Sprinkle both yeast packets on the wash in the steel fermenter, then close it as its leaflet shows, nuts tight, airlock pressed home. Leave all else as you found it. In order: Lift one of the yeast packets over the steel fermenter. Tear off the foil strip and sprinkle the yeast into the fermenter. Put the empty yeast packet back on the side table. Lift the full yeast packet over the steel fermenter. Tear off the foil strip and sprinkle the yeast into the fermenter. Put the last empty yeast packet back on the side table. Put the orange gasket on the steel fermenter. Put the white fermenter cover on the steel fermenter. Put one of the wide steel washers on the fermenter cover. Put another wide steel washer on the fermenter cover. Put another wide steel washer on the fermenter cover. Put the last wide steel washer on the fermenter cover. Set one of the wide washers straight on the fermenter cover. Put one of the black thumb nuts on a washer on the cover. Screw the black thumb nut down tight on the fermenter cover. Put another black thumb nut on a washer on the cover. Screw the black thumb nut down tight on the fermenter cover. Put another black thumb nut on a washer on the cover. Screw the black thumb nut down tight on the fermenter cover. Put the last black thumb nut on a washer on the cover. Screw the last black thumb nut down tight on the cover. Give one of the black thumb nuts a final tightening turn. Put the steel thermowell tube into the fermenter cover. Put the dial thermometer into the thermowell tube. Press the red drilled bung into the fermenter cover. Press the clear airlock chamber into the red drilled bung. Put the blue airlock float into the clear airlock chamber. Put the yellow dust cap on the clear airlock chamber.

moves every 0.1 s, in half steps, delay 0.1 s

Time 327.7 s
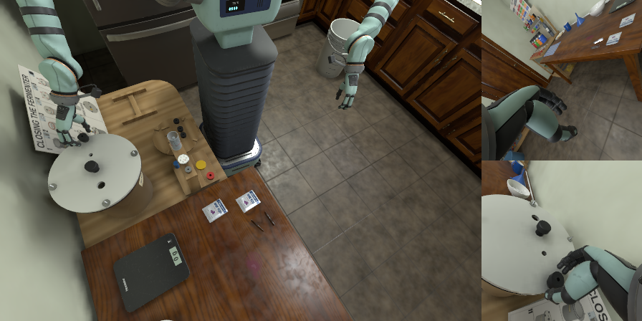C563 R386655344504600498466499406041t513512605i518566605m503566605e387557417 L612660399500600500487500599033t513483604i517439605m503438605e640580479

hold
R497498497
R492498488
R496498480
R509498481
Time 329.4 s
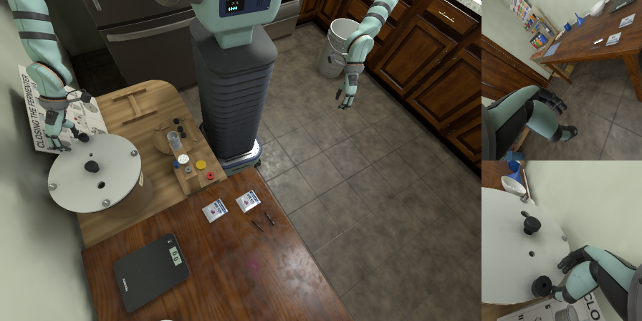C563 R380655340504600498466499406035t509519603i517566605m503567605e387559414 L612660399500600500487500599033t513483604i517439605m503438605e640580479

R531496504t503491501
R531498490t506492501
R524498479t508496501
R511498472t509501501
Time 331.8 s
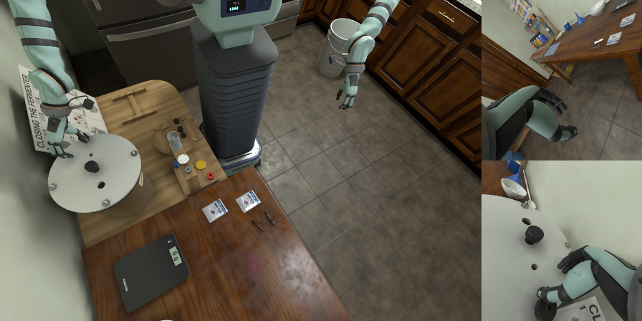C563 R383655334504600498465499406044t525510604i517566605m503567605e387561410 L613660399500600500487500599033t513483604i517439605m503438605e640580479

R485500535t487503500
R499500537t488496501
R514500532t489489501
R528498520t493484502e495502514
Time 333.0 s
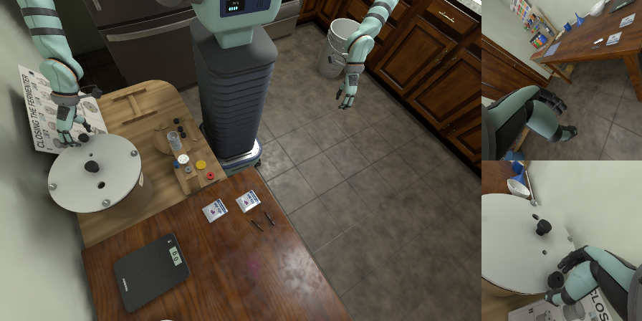C563 R386655344504600498466499406043t512511604i517566605m503567605e386559418 L612660399500600500487500599033t513483604i517439605m503438605e640580479

hold
R495498493
R491500484
R500500482
R512498481
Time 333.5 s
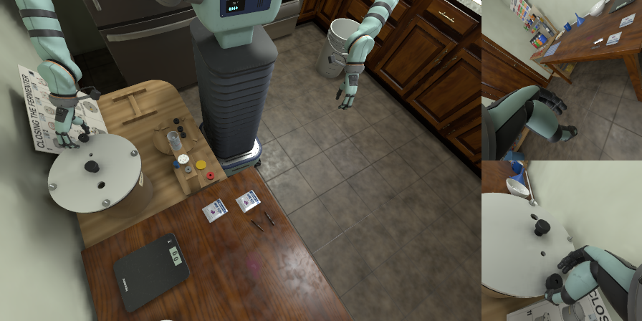C563 R385656342504600498466499406044t512510604i517566605m503567605e386560415 L612660399500600500487500599033t513483604i517439605m503438605e640580479

R511496475t501504500
R503496470
R489498471t501508500
R476498479t499510500
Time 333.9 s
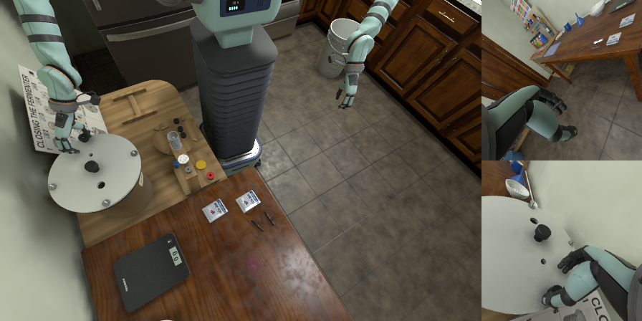C563 R387656337504600498466499406049t514505605i517566605m503567605e387561412 L612660399500600500487500599033t513483604i517439605m503438605e640580479

R468498493t497511499
R465498509t493510499
R469498523t491504499
R480498531t491499500
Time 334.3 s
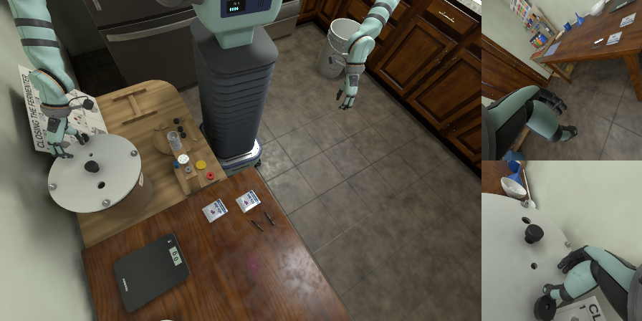C563 R382656334504600498466499406036t518518604i517566605m503567605e387562411 L612660399500600500487500599033t513483604i517439605m503438605e640580479

R498498533t493495501
R514498532t496492501
R530496530t501493501
R538494526t503494501
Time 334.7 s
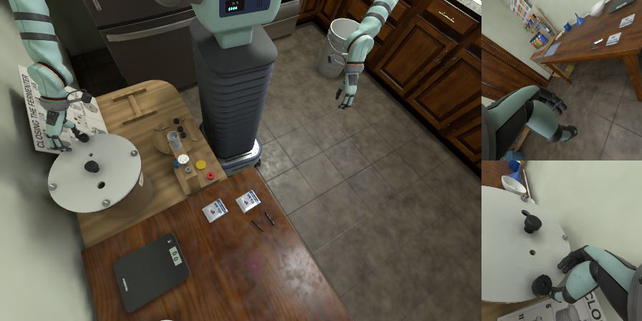C563 R380656341504600498466499406036t508518604i517566605m503567605e386560415 L612660399500600500487500599033t513483604i517439605m503438605e640580479

R526496518t505495500
Rt503498500
Rt502500500
hold
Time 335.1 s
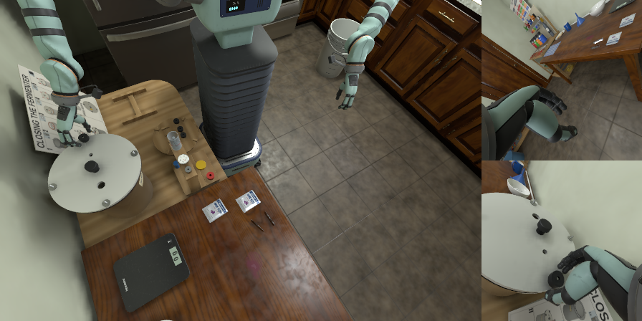C563 R386656344504600498466499406043t512511604i517566605m503567605e386559418 L612660399500600500487500599033t513483604i517439605m503438605e640580479

R500496503t500501500
hold
R500494503
R500480503
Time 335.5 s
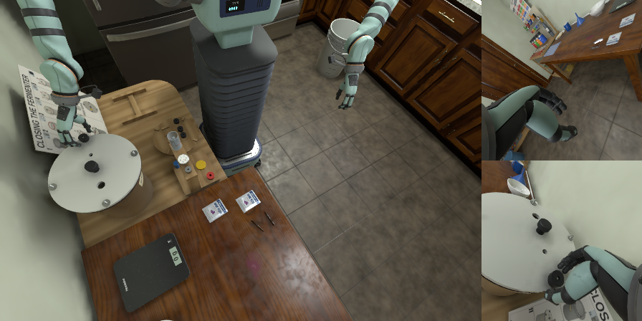C563 R386656344504600498466499406042t513512605i517566605m503567605e386559418 L612660399500600500487500599033t513483604i517439605m503438605e640580479

R503464503500498500500
R519464512500490500500
R538472521500482500500
R555484528500474500500
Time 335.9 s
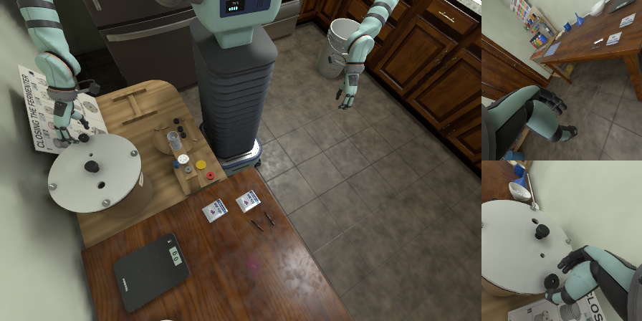C563 R387651345504600498469499405042t513512604i517566605m503567605e387556421 L612660399500600500487500599033t513483604i517439605m503438605e640580479

R567498533500468500500
R574504534500464500500
R574504534500464500500
R573504536500464500500
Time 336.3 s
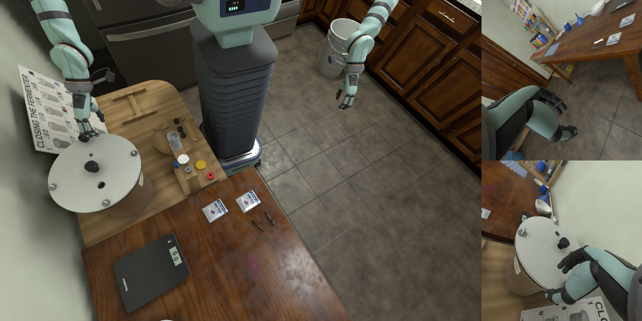C563 R401650351503600499491499400042t513512604i517566605m503567605e387554425 L612660399500600500487500599033t513483604i517439605m503438605e640580479

R573504536500464500500
R573506536501464501500
R573506536501464501500
R573506536501464499500
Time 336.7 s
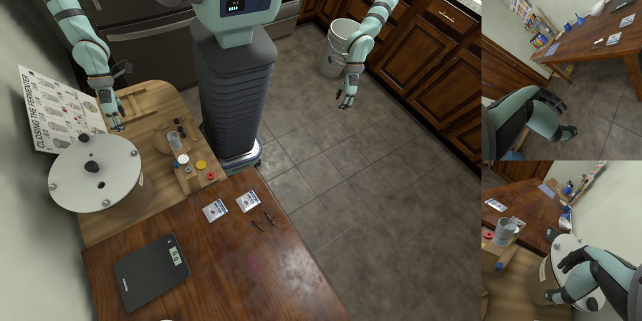C563 R417651359502600499519499402042t513512604i517566605m503567605e386554426 L612660399500600500487500599033t513483604i517439605m503438605e640580479

R568510535501464499500
R563518535500464500500
R557526535500464500500
R550534534500464500500
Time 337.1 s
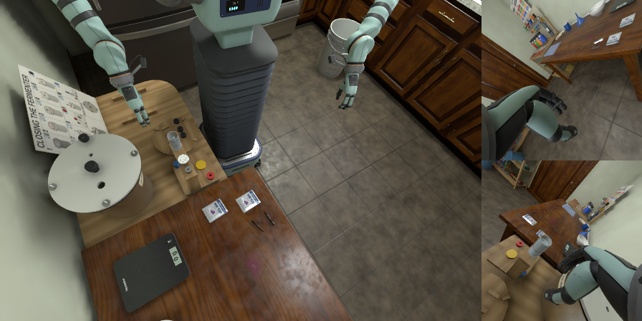C563 R434655367502600500548499412042t513512604i517566605m503567605e386558421 L612660399500600500487500599033t513483604i517439605m503438605e640580479

R544542534500464500500
R539550535500464500500
R532558534501464501500
R524568533501464501500
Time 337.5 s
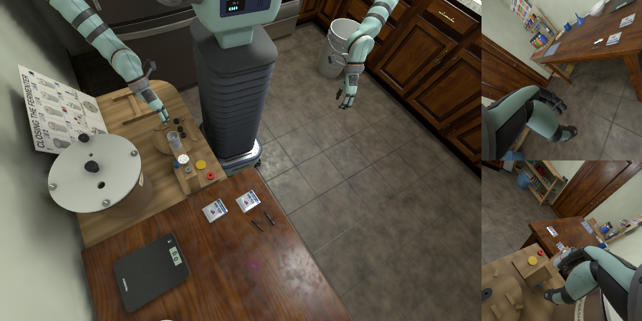C563 R443665375501600501570500429042t513512604i517566605m503567605e387565409 L612660399500600500487500599033t513483604i517439605m503438605e640580479

R519576536500464500500
R515582537499462501500
R510588536499462501500
R509590535499464499500
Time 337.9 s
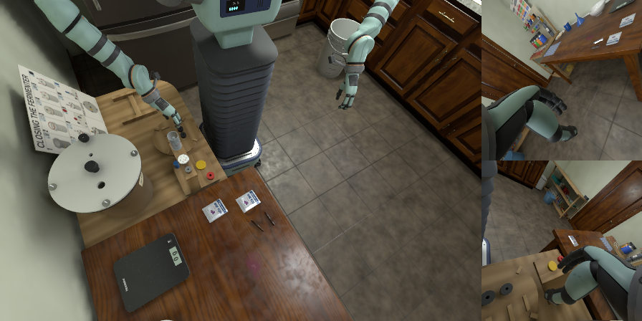C563 R447681381500600501585500448042t513512604i517566605m503567605e391573397 L612660399500600500487500599033t513483604i517439605m503438605e640580479

R509588535499466499500
R506580532499468501500
R503568527499472501500
R502548518499480501500
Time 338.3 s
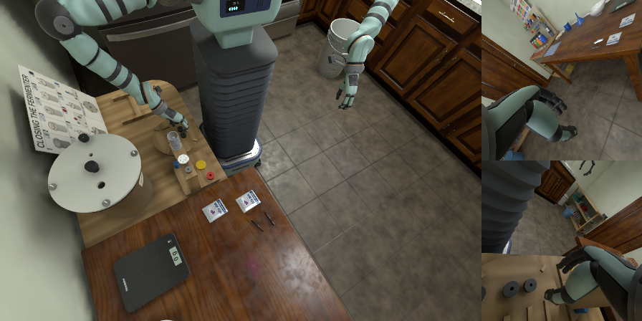C563 R449701388500600500596500472042t513512604i517566605m503567605e396591388 L612660399500600500487500599033t513483604i517439605m503438605e640580479

R502530513499486501500
R502514507
R500502503
hold
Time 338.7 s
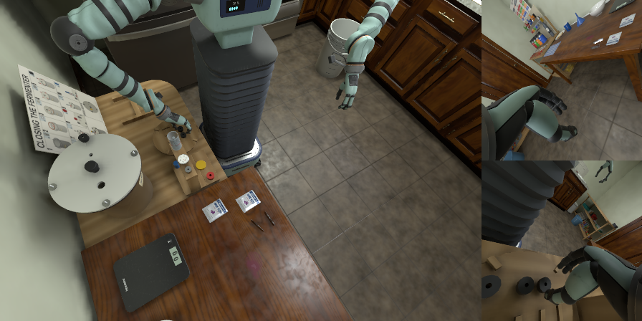C563 R450709391500600500599500483042t513512604i517566605m503567605e398599387 L612660399500600500487500599033t513483604i517439605m503438605e640580479

hold
hold
R500510500
R500524500501500499500
R499532501
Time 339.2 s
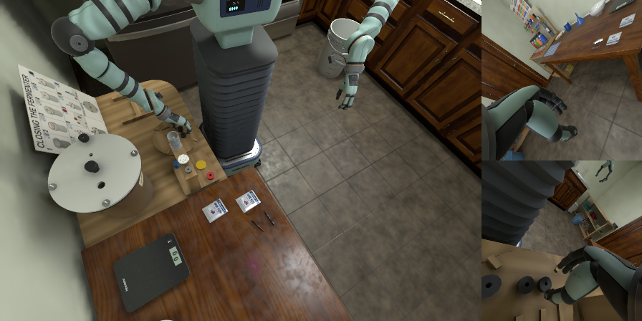C563 R450711391500600500598500483042t513512604i517566605m503567605e399601386 L612660399500600500487500599033t513483604i517439605m503438605e640580479

R497532500
R497526500
R499520501
R500510503
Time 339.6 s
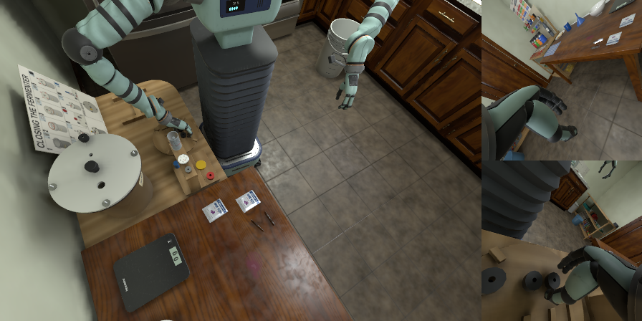C563 R450717391500600501598500483042t513512604i517566605m503567605e401606386 L612660399500600500487500599033t513483604i517439605m503438605e640580479

R501502501
hold
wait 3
R499498501
R497498500
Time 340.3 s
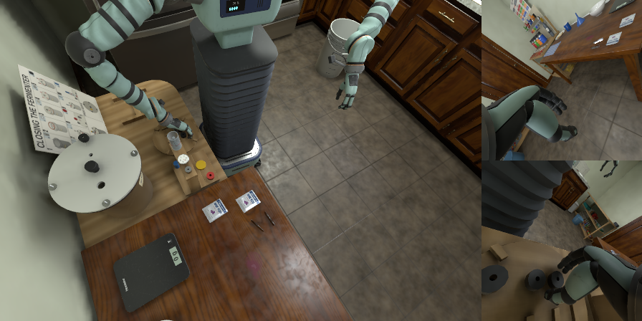C563 R450719391500600500598500483042t513512604i517566605m503567605e402607386 L612660399500600500487500599033t513483604i517439605m503438605e640580479

hold
R499498501
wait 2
Rt500505500i500495500m500495500
hold
